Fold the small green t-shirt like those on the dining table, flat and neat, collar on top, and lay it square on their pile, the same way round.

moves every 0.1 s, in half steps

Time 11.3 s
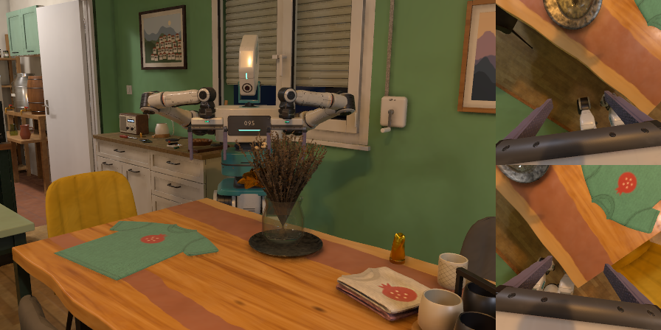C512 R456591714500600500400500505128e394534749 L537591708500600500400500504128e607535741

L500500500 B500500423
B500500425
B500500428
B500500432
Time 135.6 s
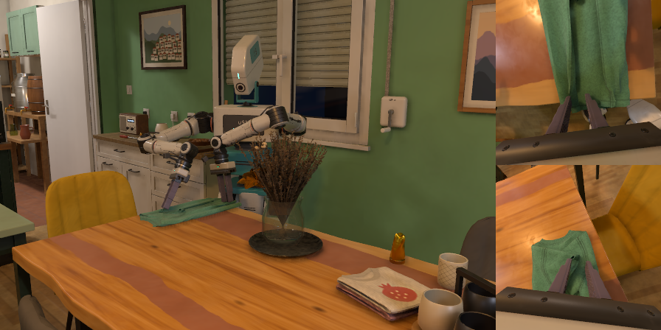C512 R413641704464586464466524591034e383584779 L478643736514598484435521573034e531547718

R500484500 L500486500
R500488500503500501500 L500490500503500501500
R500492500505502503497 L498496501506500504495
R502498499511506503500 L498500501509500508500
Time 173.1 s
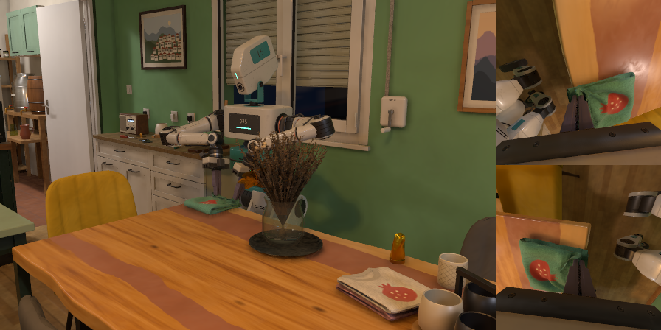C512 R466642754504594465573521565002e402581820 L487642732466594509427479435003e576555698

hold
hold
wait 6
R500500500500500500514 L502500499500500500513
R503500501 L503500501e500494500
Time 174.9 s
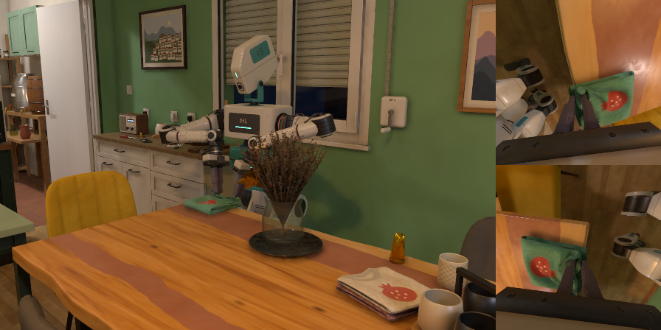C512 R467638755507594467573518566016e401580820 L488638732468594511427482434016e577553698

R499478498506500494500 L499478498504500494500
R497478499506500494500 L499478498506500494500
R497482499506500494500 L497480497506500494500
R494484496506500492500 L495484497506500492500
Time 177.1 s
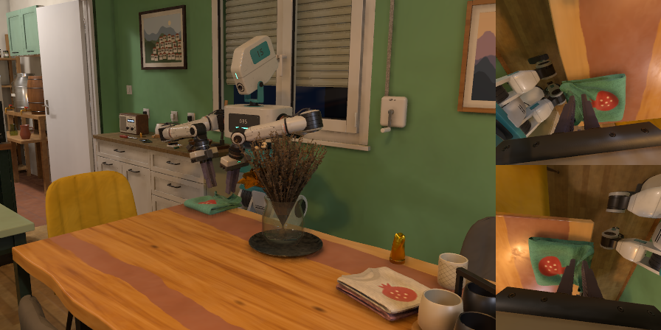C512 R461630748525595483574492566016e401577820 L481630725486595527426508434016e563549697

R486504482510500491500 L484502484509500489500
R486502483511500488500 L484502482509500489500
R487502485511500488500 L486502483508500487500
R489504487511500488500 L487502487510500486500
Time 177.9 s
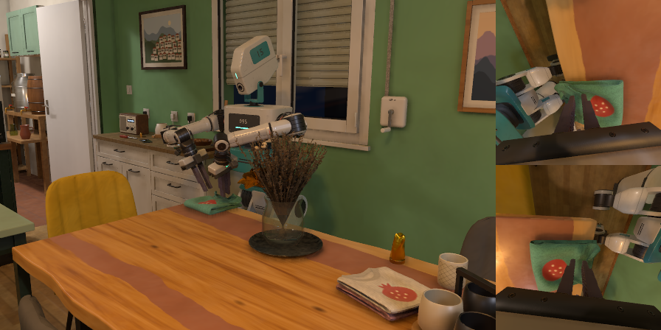C512 R457632743542591499571468563016e405579814 L476631720505591541429532437016e546553697

R500512500501502497500 L500512500
R500518500 L502518499500500500500
R500524500 L500524500
R500526500 L500528500e494506500
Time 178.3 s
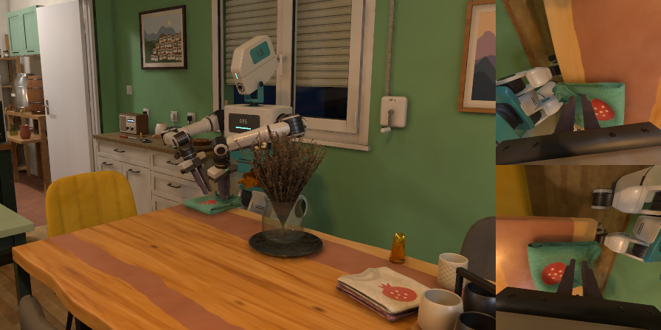C512 R457635743543590500571466562016e405582814 L476634720505591542430533437016e545555697

R498526501 L500528500
R498528501 L500528500
R500528500 L500528500
R500522500 L500524500
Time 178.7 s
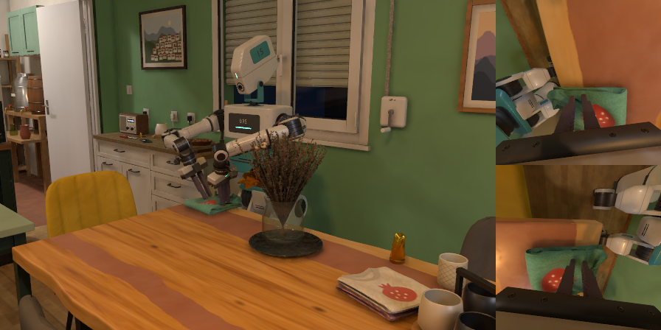C512 R456642743543590500571466562016e406584815 L476641720505591542430533437016e544557697

R500518500500500500507 L500520500500500500507
R500512500 L500512500
hold
hold
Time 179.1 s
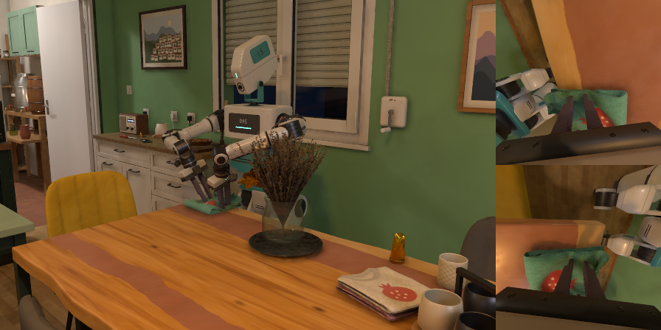C512 R457644743543590500571466562023e406585815 L476644720505591542430533437023e544558697

R500504500499500503507 L502502499498500501507
R503504501494500508500 L503502501494500506500
R504504505489500512507 L505504503489500512507
R504504507489500512500 L508504504489500512500
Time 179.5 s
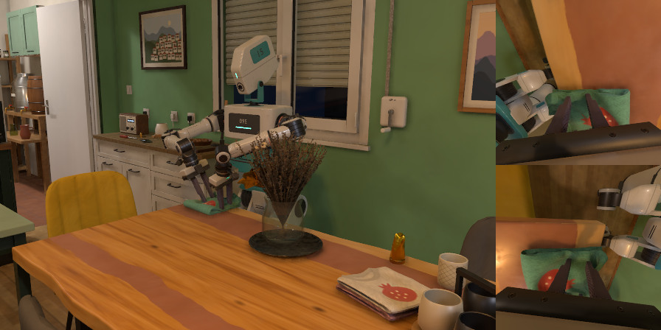C512 R457643743539592495572473564036e405585817 L477644721501593538428527436036e547557696

R504504505493500511508 L506504504491500511508
R506504506494500508500 L506502504492500509500
R506504506494500506507 L506502504494500506507
R506504506496500506500 L506502506496500506500
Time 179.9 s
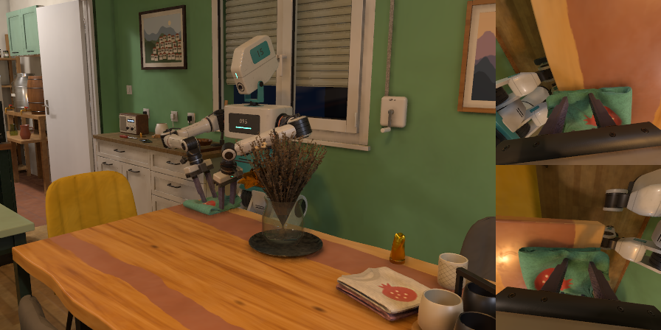C512 R458644744532594490574482565050e403584819 L478644722494595532426518435051e553555696

R506504506496500506507 L506502506497500505507
R506502506497500505500 L508502506497500503500
R504502507497500503507 L506502504497500503506
R506502506499500503500e496492501 L506502504497500503500
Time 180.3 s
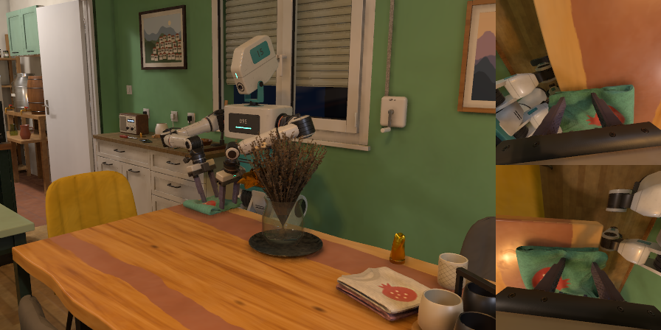C512 R460644745529595487574487566064e403584820 L479644723491595529426514434063e556555696

R506502504499500503507 L506502504499500503507e511490501
R508502506499498503500 L506502506499500503500e511490501
R506502506499500503506 L506502506499500503508e506500500
R506502506 L506502506498500501500
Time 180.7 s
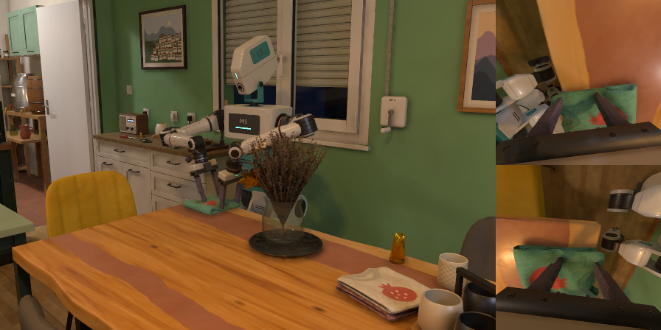C512 R461644747526595485574490566077e402582820 L481644724489596527426510434078e558554696

R506504504498500501507 L506502504498500501506
R506502504 L506502504499500503500
R506502504499500503507 L506500504499500503507
R506502506 L506502506
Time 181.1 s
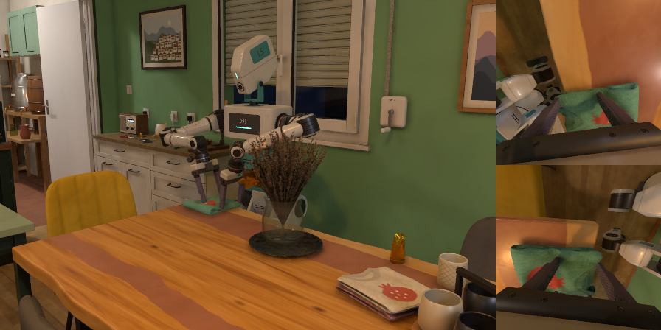C512 R462644748525596483575492566091e402582820 L482644725487596526426508434091e560553696

R506502506500500500507 L506502504500500500507
R506502506500500500500 L506502504
R506502504500500500507 L506500504498500501507
R506502504500500500500 L506500506
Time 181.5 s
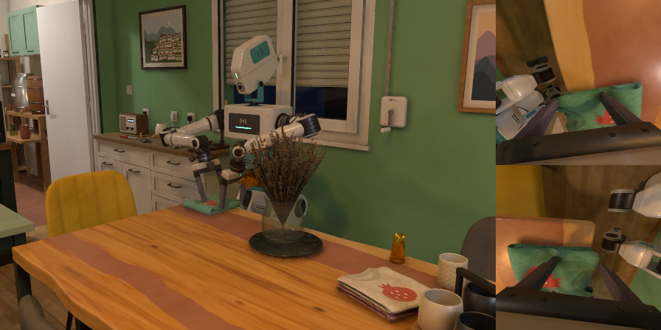C512 R463644749524596483575493566105e402582820 L483645726487596525426507434105e561553696

R506502504 L506502504
R508502506500500500500 L506502504501500502500
R506502506 L506502506
R503502503500500500500
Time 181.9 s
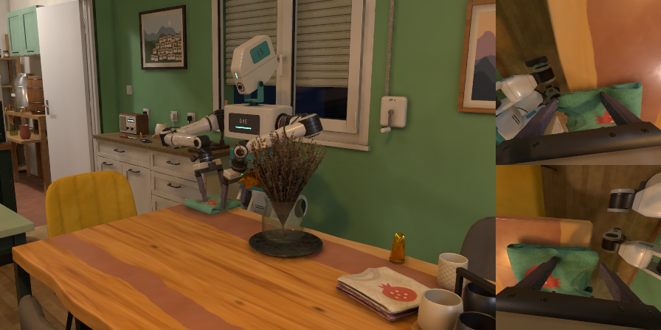C512 R465644750523596482575494566105e402583821 L485645728485596524425505434105e563553696

hold
hold
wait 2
R505502503 L503500501
R508502504 L505500503499500498500
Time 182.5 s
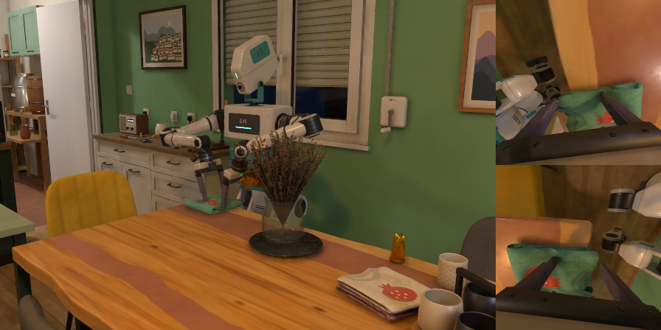C512 R465644750523596482575495566105e402583821 L485645728485596524425506434105e563553696

R510502505 L505500503
R509502508 L503500503
R509502508 L503502503
R509502508 L503502503
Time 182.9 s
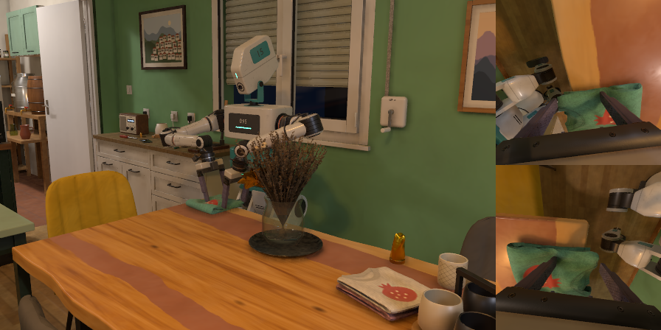C512 R467644752523596482575495566105e402583821 L486645729486596524425506434105e564553696

R508502506 L503502503
R506502504 L503500503
R503492503 L503490501
R501482502 L500480500
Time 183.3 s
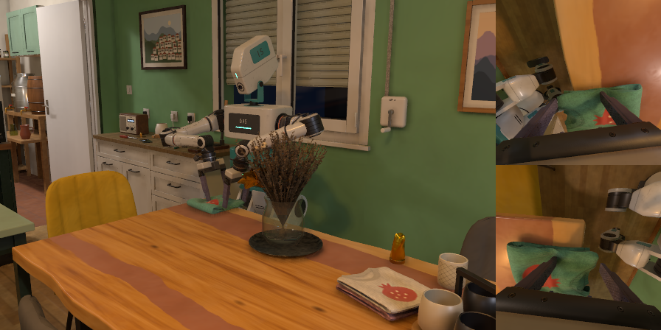C512 R468644753523596482575495566105e402583820 L487644729486596524426506433105e564553696

R500474500499500498500 L500472500
R500470500499500498503 L500470500500500500503
R499468498497500503500 L498470501497500505500
R499470496492500509504 L497470499494500508505
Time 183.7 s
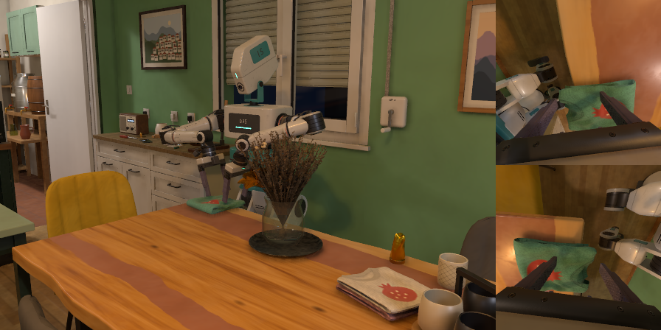C512 R468637753523595481575495566105e401580820 L486637729485596523425504433105e567551697

R499472498490498509500 L500472500493500511500
R500472500490498509507 L501474502491500511500
R501474502490500509500 L501474502491500511500
R501476504490500509500 L501476502493500511504e523488507
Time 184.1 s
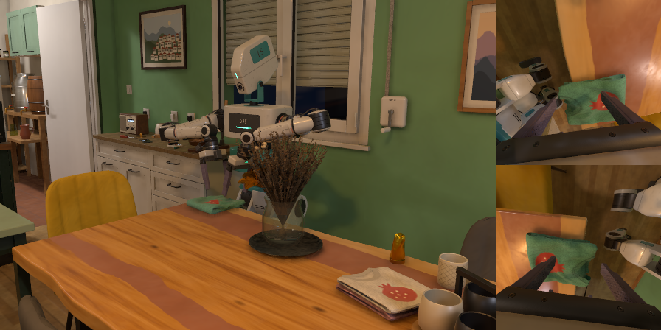C512 R468631753516595474574506567112e401576819 L486631729476596517426493434110e573549698

R501480504490500509500 L503482503492500509500
R503484501492500507503 L503486503492500509500
R503488501494500506500 L503488503496500508500
R503492503496500506500 L503492503497500505500
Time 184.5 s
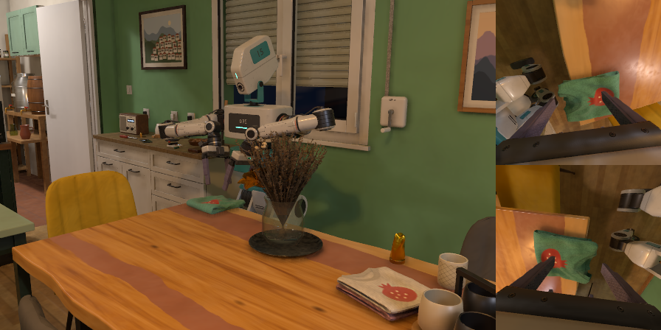C512 R468628753511594468574514566115e401573819 L487628730470595512426486434114e577547699

R501496502497500503500 L503496501497500503500
R500500500
hold
hold
B500500499
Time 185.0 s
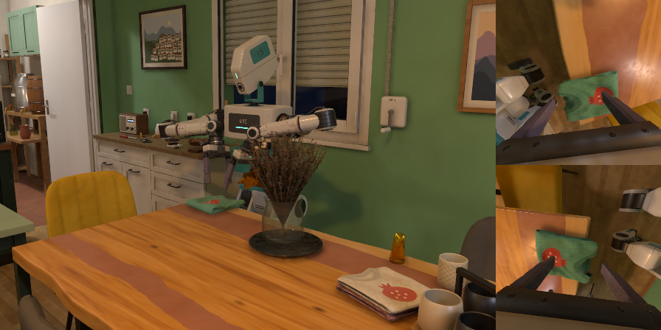C512 R469627753509594466574517566115e401573818 L487627730468594511427483434114e578548699

B499500489
B499500474
R499500503 L499500503 B499500462
B498500463
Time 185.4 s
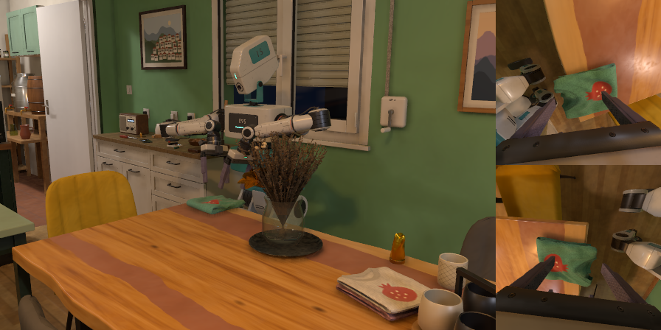C512 R464627758506594465578517560115e401573827 L481627733469594513422483440114e570548696

B499500477
hold
R501500497 L501500497 B500500500
B499500498
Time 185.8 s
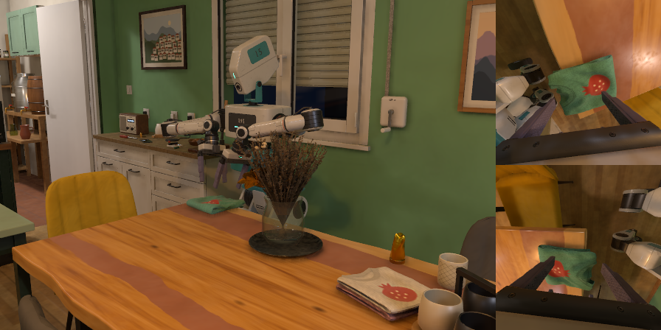C512 R462627760505594465580517557115e402573832 L478627735470594514420483443114e564548694

B500500496
B500500494
B500500493
B499500491
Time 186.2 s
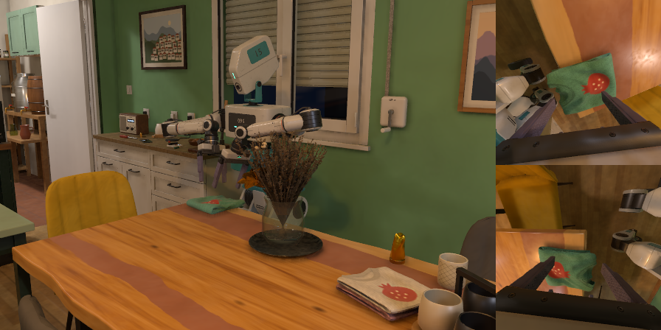C512 R461627762504594465581517556115e402573834 L476627736470594515419483444114e562548694

B499500490
B500500489
B500500488
B499500487
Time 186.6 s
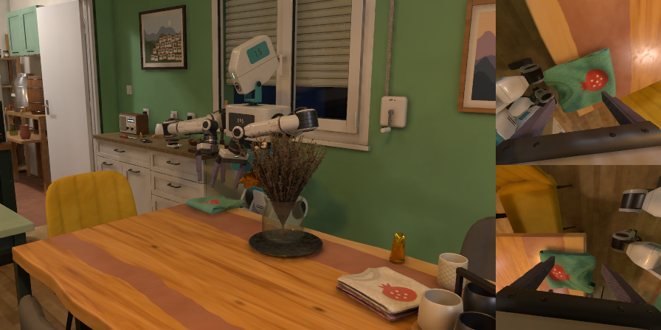C512 R459627763503594465583517553115e402573839 L474627737471594516417483447114e558548693

B499500486
B499500485
B499500484
B499500484
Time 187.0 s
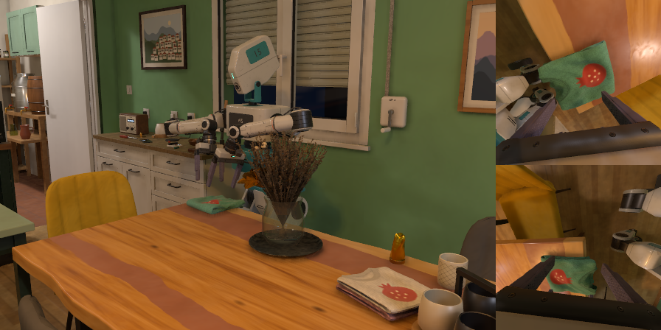C512 R456627767501594465586517549115e404573845 L470627740472594517414483451114e552548691

B500500483
B500500483
B499500483
B499500483
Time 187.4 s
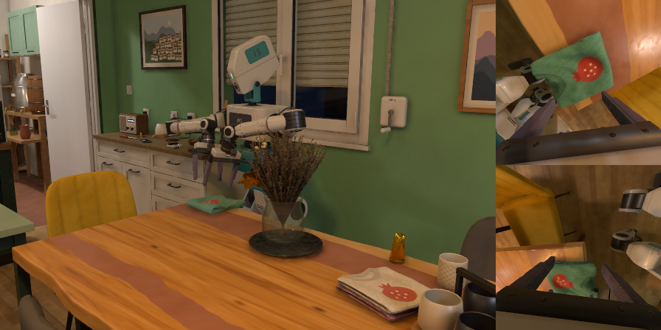C512 R454627771500594465588517544115e405573851 L466627743473594519412483456114e546548690

B499500483
B499500483
B499500483
B499500484
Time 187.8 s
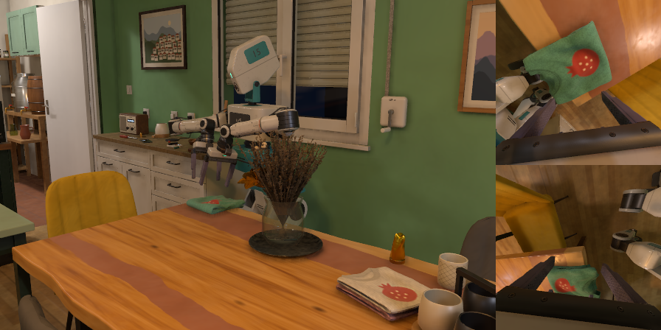C512 R451627775498594465590517539115e407573857 L462627747474594520410483460114e539548689

B500500485
B500500485
B499500486
B499500487
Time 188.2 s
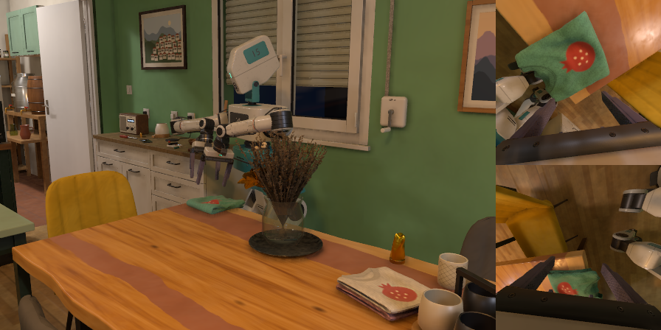C512 R449627778496594465592517535115e409573863 L459627750475594521408483465114e533548689

B499500488
B500500489
B500500491
B500500492
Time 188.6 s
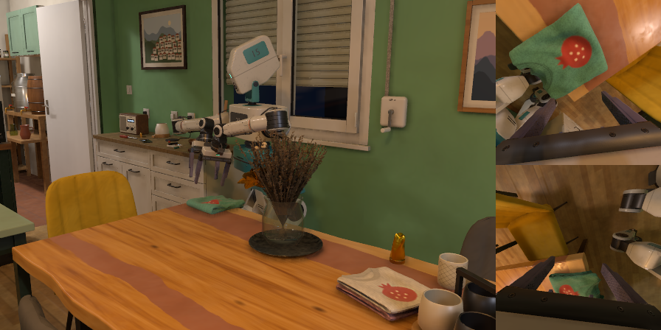C512 R448627781495594465593517532115e411573867 L456627752475594522407483468114e528548689

B499500493
B499500495
B500500496
hold
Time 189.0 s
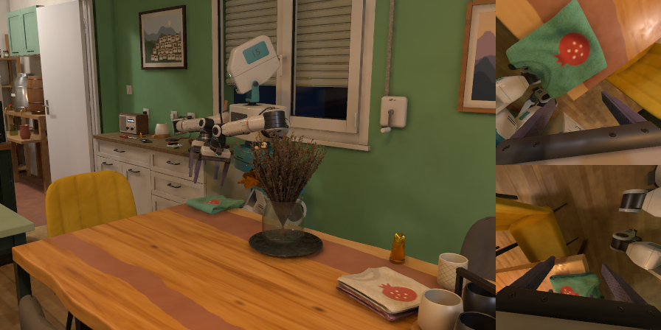C512 R448627782494594465594517530115e412573869 L455627753476594522406483469114e526548689

hold
hold
hold
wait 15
B500500494
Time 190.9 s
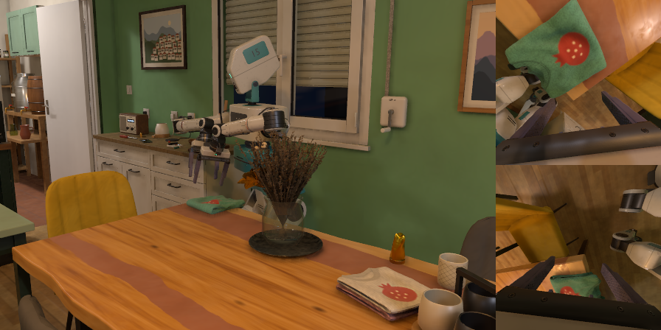C512 R447627783494594465594517530115e412573869 L455627754476594523406483469114e526548689

B500500481
B500500467
L499500503 B500500454
R499500503 B500500444
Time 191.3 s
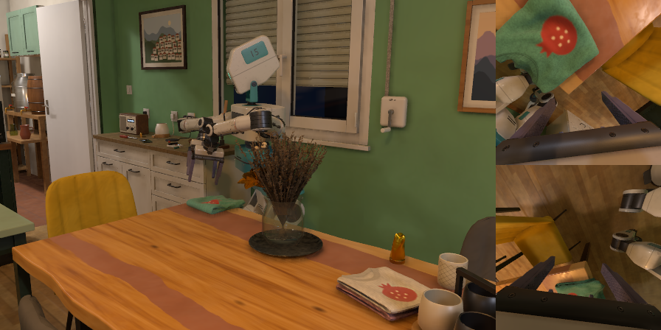C512 R443627792490594466597517519115e416573879 L447627762478594525403483481114e513548689

B500500436
B500500431
B500500429
B500500430
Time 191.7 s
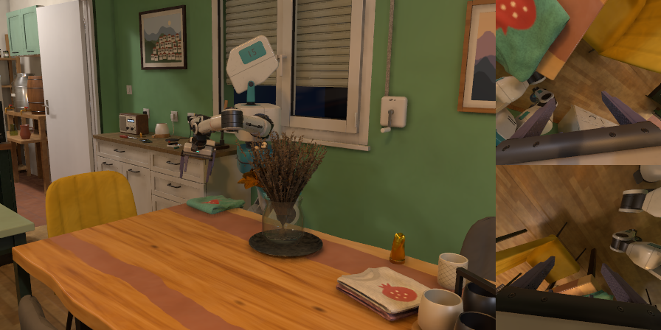C512 R438627810483594469599517498115e430573901 L436627780484594529401483502114e485547695

B500500434
B500500441
B500500450
B500500461
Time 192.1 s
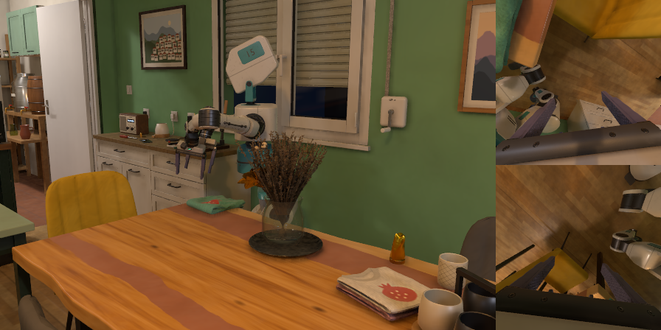C512 R437627825478594472597517481115e446573917 L429627796490594531403483519114e461547704

B500500475
R499500498 B500500489
L499500498 B493500498
R499500498 B480500501
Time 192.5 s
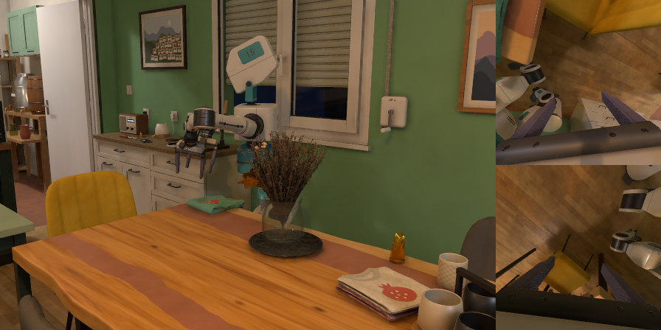C512 R437627828478594473596517478115e452573921 L429627799491594532404483522114e457547707

R504498499 L504498499 B464500501
B453500500
B448500500
B449500500
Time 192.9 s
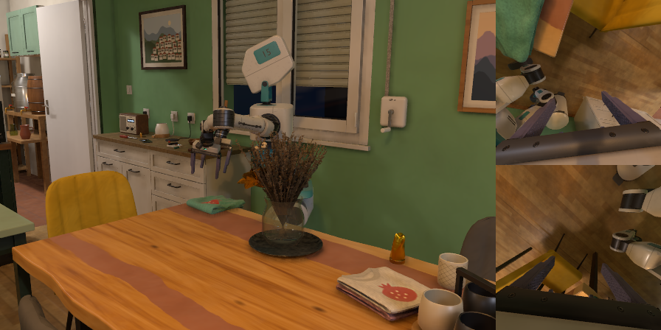C512 R460627825477594473596517478115e470573918 L451627796491594532404483522114e476548704

B457500500
B469500500
B485500500
B497500504
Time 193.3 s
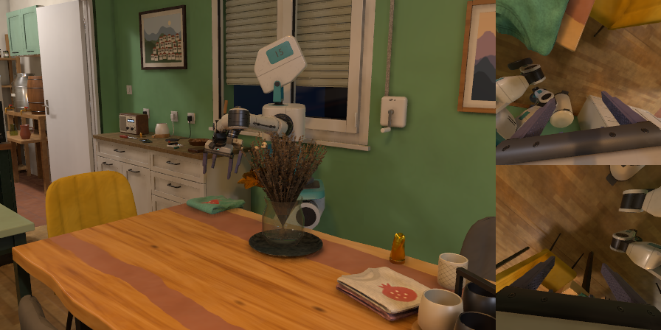C512 R472627823477594473596517478115e485573916 L463627794490594532404483522114e491548703

B501500512
B499500523
B496500534
L501500497 B494500543
